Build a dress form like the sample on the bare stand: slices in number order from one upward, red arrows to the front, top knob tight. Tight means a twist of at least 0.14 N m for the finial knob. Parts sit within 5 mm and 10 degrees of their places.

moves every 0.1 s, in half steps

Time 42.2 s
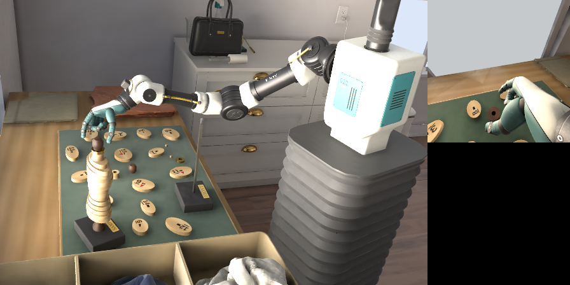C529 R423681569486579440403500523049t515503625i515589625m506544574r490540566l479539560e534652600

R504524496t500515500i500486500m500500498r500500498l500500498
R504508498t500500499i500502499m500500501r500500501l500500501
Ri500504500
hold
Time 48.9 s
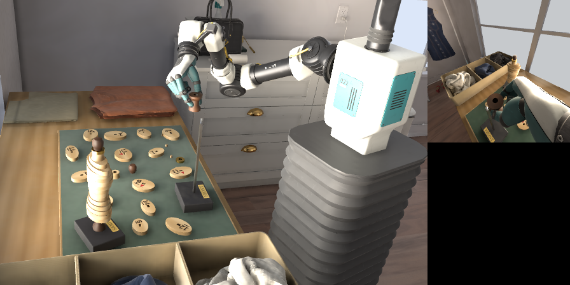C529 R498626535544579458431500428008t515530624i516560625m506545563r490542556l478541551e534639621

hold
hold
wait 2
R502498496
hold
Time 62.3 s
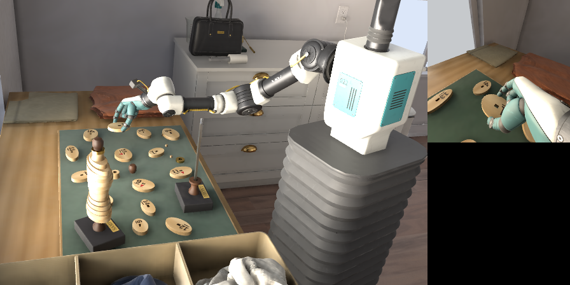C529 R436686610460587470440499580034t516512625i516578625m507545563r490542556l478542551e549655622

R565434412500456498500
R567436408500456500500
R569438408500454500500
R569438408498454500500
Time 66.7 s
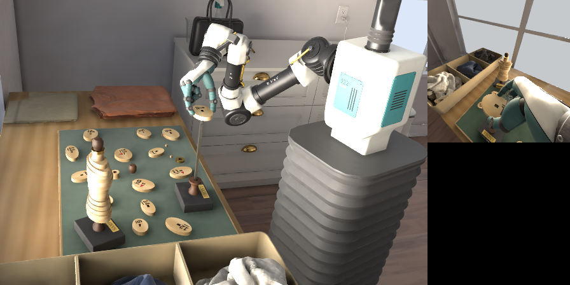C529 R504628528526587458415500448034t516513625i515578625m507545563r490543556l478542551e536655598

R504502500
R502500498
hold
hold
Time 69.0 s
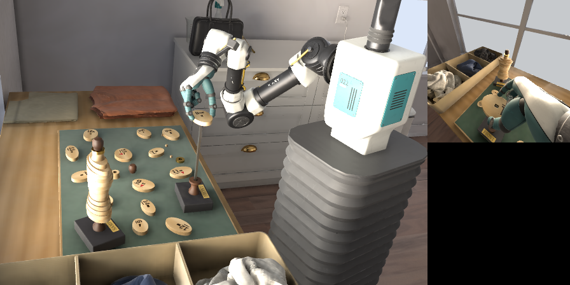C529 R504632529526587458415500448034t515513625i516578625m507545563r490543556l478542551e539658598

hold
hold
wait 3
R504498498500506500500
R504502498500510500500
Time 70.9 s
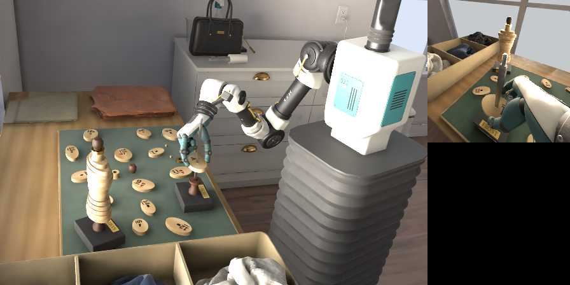C529 R504672528524587456412500452034t515513625i516578626m507545563r490543556l478542551e569676598

R502560500
R502538500t503527495
R502518500
R504508498
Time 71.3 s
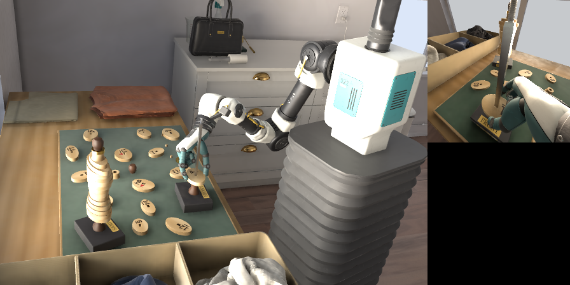C529 R504681528524587456412500452034t515513625i516578626m507545563r490543556l478542551e575677599

hold
hold
hold
Rt502514498i501486498
Rt500499500i500499500
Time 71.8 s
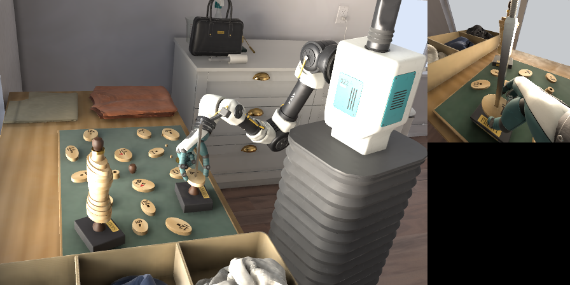C529 R504682528524587456412500453034t515513624i515579626m507545563r490543556l478542551e575677598

Rt500498500i500502500
Rt500496500i500504500
Rt500491500i500510500m500499503r500499502l500499501
R500496502500498500500t500481500i500523499m500499507r500500504l501497503
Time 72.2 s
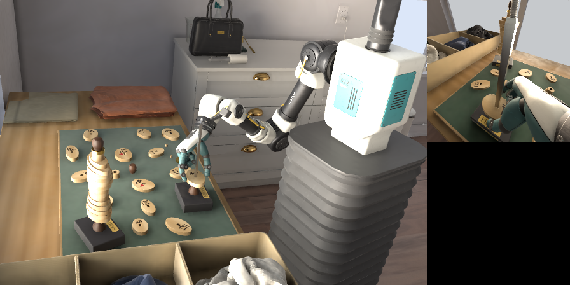C529 R504682528524587456412500452041t515508625i515584626m507545563r490543556l478541551e575677598

R488488521t500484500i500518500m500498507r500499504l501498505
R476482544500496500500t500491499i500509499m500499507r500498506
R463494567500492500500m500500505r500498505l500500502
R459512582500488500500r500499504l500500502
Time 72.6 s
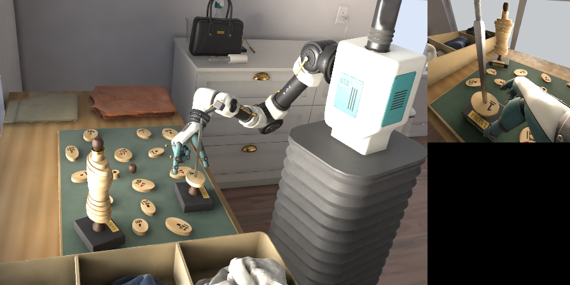C529 R499681538526587458414500449064t515493624i515601625m507543573r490540564l478539556e568670615

R451524592500486500500
R446522597498486500500m500500501r500500502
R438520601498486500500l501500502
R434516604500488500500
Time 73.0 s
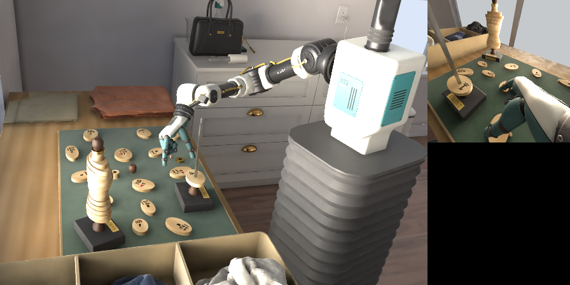C529 R489686558530586460420500440064t515493624i515601625m506543574r490540566l479539558e558644641

R434512604500490500500
R436508606500490500500l500500501
R445506611500488500500
R457504614500488500500
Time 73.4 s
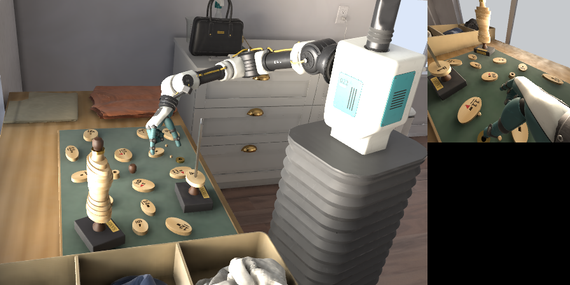C529 R479688577532586462423500436064t515493624i515601625m506543574r490540566l479539559e552630646

R474502621500490500500
R490498623500492500500
R506496626500492500500
R516494625500492500500
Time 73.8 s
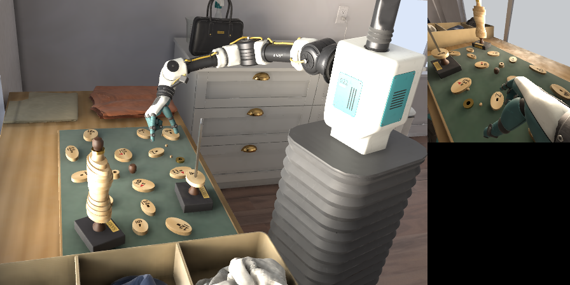C529 R476689602535586463427500432064t515493624i515601625m506543574r490540566l479539559e549619649

R518494621500494500500
R514496619500494500500
R508498600
R502502572
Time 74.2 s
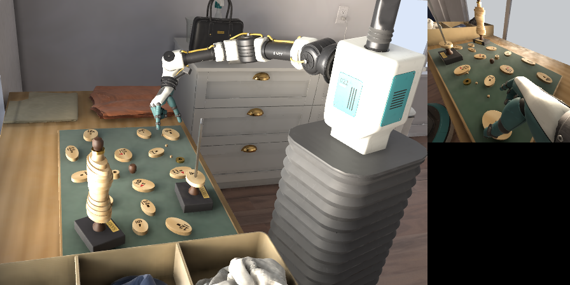C529 R478688625535586464429499429064t515493624i515601625m506543574r490540566l479539559e549616649

R501502538502498500500
hold
hold
hold
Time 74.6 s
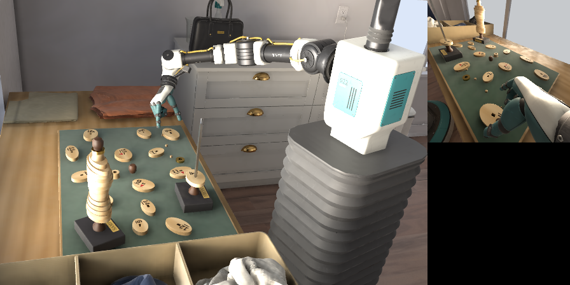C529 R478689630536587465430500429064t515493624i515601625m506543574r490540566l479539559e548619648

hold
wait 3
R506494498
hold
hold
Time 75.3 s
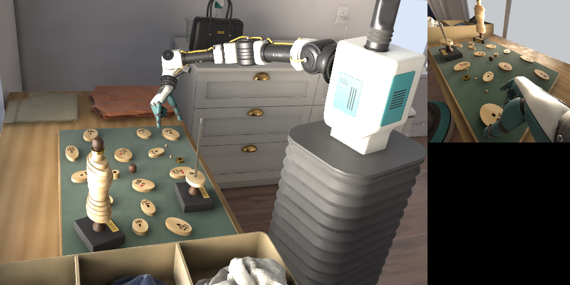C529 R478689630536587465430500428064t515493624i515601625m506543574r490540566l479539559e548619648

hold
B499499501
B495497504
B489493511
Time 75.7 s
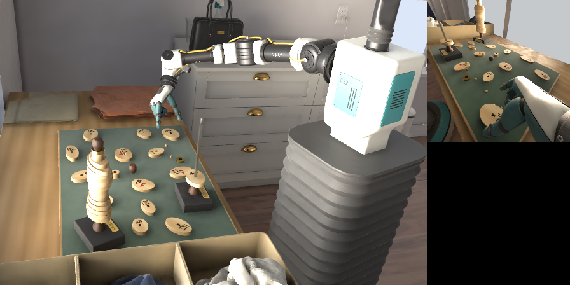C529 R478689630536587466431500428064t515493624i515601625m506543574r490540566l479539559e548619648

B482488518
B476484524
B470480529
B466478533
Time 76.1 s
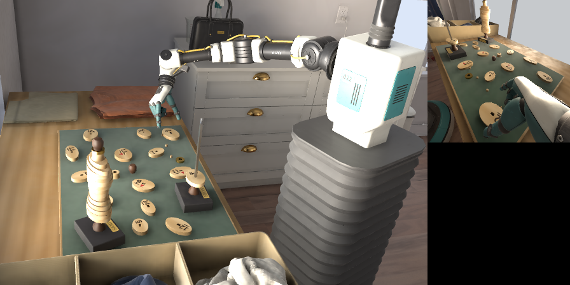C529 R478689631538587468436500423064t515493624i515601625m506543574r490540566l479539559e546619653

B463476537
B463475538
B463475537
B466476534
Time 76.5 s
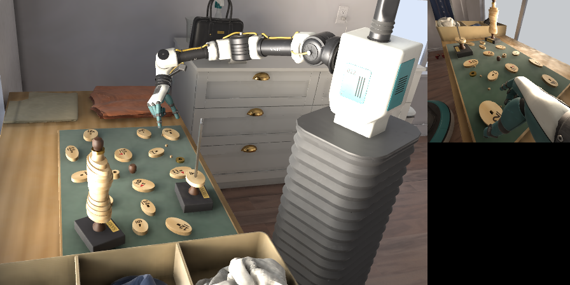C529 R477689632542587472445500417064t515493624i515601625m506543574r490540566l479539559e543619661

B468478532
B473482527
B479486521
B485490515
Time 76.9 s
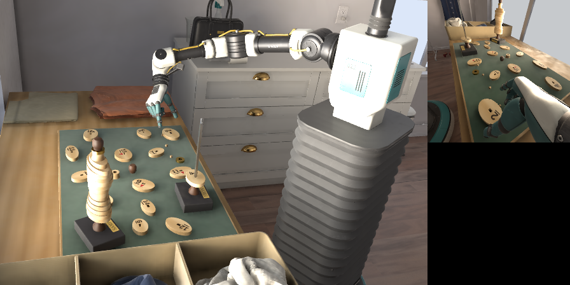C529 R476689633543587475451500413064t515493624i515601625m506543574r490540566l479539559e540619667

B492495508
hold
hold
R505508495 B500500500
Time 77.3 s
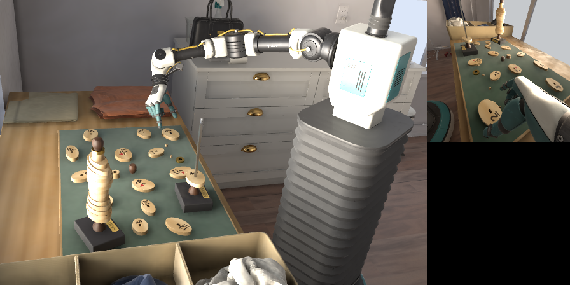C529 R476689632544587476452500412064t515493624i515601625m506543574r490540566l479539559e539619668

R505518497500498500500
R504516499
hold
R504496499
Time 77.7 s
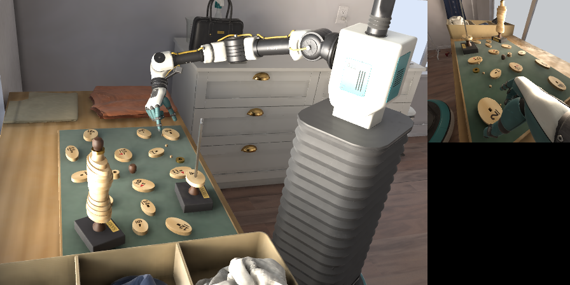C529 R476692632544587476452500412064t515493624i515601625m506543574r490540566l479539559e539623666

hold
hold
hold
R513506496500502500500t500506500i500494500
R522516494
